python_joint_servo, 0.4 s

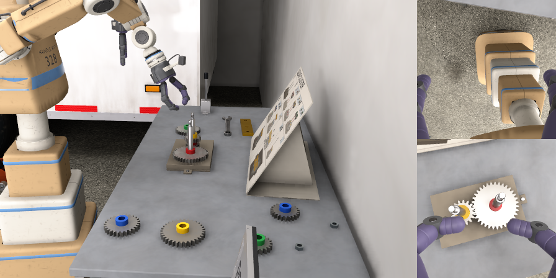R joints 121 10 -121 98 -73 -3 -68, 503 -211 167, 45 -23 -86, -47 -88 -1, 43, tips 0 -30 130, 0 29 130. L joints 139 18 -107 116 -69 40 -82, 314 148 254, 0 0 -100, 0 -100 0, 126, tips 0 75 146, 0 -74 147. Torso joints 485. Base. Camera 427 -1492 562, 11 93 -36, 99 -12 1
right.servo_j([2.108, 0.182, -2.111, 1.708, -1.270, -0.057, -1.195])
right.gripper.move(0.043)
right.move_thumb(0.000, -0.030, 0.130)
right.move_index(0.000, 0.029, 0.130)
left.servo_j([2.420, 0.322, -1.861, 2.020, -1.202, 0.692, -1.426])
left.gripper.move(0.126)
left.move_thumb(0.000, 0.075, 0.146)
left.move_index(0.000, -0.074, 0.147)
torso.move(0.485)
base.move(0.000, 0.000, 0.000)

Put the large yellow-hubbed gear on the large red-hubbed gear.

right.servo_j([2.121, 0.425, -2.177, 1.956, -1.277, -0.115, -1.087])
right.move_thumb(0.000, -0.031, 0.131)
left.servo_j([2.421, 0.321, -1.861, 2.018, -1.203, 0.694, -1.428])
torso.move(0.484)
